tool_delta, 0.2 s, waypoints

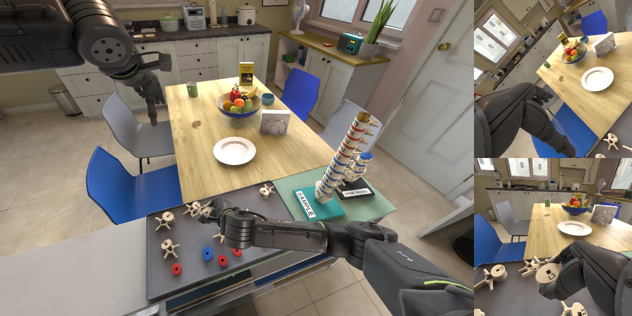R -93 554 313, -60 79 10, 17 0 99, 23, tips 12 15 105, 12 64 105, 5 37 55, -8 34 49, -18 33 44. L -189 229 398, 0 100 0, 14 0 -99, 81, tips 13 10 103, 18 -89 104, 3 -90 105, -11 -90 102, -24 -88 86. Base. Head -8 44. Camera 663, 0 70 72, 100 0 0

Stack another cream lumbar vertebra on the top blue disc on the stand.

R517537420500500500485t501519496i502481496m500500499r500501499l500501499 L500500500 B500500500 E500500
